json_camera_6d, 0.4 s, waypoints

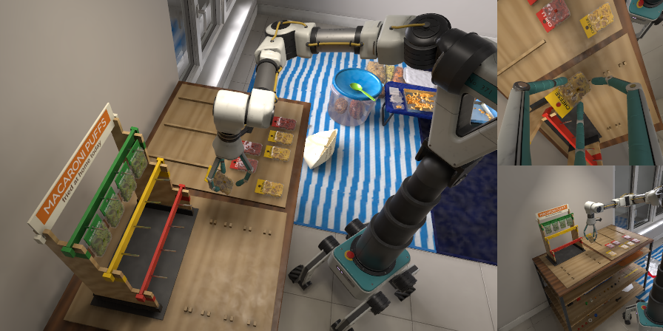R -66 45 1026, -8 61 79, 31 77 -56, 59, tips 0 -36 199, 29 17 199, -33 19 200. Base. Camera 1020, 4 -62 -79
{"arm": {"position": [-0.066, 0.045, 1.026], "rotation": [0.948, -0.198, 0.248, 0.307, 0.767, -0.564], "gripper": 0.059, "thumb": [0.000, -0.036, 0.199], "index": [0.029, 0.017, 0.199], "middle": [-0.033, 0.019, 0.200]}, "base": [0.000, 0.000, 0.000]}

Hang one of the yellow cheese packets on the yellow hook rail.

{"arm": {"position": [-0.088, 0.069, 0.967], "rotation": [0.801, 0.032, 0.598, 0.235, 0.902, -0.363], "gripper": 0.056, "thumb": [0.000, -0.034, 0.199], "index": [0.029, 0.017, 0.199], "middle": [-0.031, 0.016, 0.199]}, "base": [0.000, 0.000, 0.000]}
